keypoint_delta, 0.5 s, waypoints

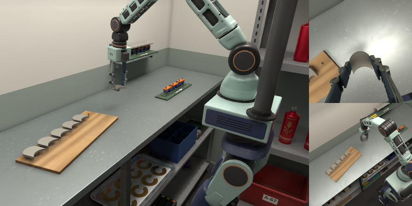R -155 405 1195, -4 100 2, 66 1 75, 55. Base. Camera 531, 2 38 92, 100 -6 0

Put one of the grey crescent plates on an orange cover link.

R636500652496501545522499463 B500500500
